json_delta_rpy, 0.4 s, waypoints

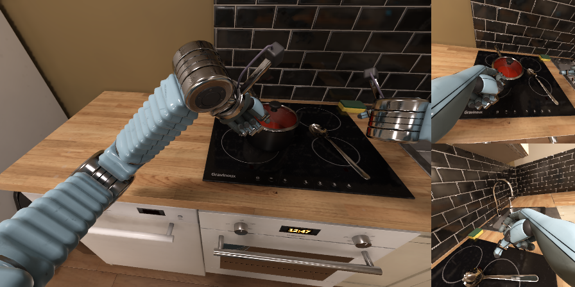R 604 -378 177, 75 17 -64, 26 -96 5, 54, tips 16 54 128, 26 125 128, 7 125 127, -9 63 71, -20 61 63. L 488 -78 181, -19 -71 -67, -93 -8 35, 0, tips 35 -119 85, 32 -167 127, 6 -62 69, -9 -58 63, -21 -58 57. Camera 128 8 446, 75 8 -66, 11 -99 0

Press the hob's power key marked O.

{"right": {"position": {"x": -0.2, "y": 0.4, "z": 0.0}, "rotation": {"roll": 0.0, "pitch": 0.3, "yaw": -0.1}, "thumb": {"thumb_x": 0.1, "thumb_y": -0.6, "thumb_z": -0.2}, "index": {"index_x": 0.2, "index_y": 0.2, "index_z": 0.1}, "middle": {"middle_x": -0.1, "middle_y": -0.6, "middle_z": -0.2}, "ring": {"ring_x": -0.1, "ring_y": 0.1, "ring_z": 0.0}, "little": {"little_x": 0.6, "little_y": 0.1, "little_z": 0.0}}, "left": {"position": {"x": -54.1, "y": 13.8, "z": -60.6}, "rotation": {"roll": 1.0, "pitch": 7.7, "yaw": -5.6}, "thumb": {"thumb_x": 0.0, "thumb_y": 0.1, "thumb_z": 0.0}, "index": {"index_x": -0.3, "index_y": -0.5, "index_z": 0.1}, "middle": {"middle_x": 0.0, "middle_y": 0.0, "middle_z": -0.1}, "ring": {"ring_x": -0.3, "ring_y": 0.5, "ring_z": 0.3}, "little": {"little_x": 0.5, "little_y": 0.1, "little_z": 0.1}}}
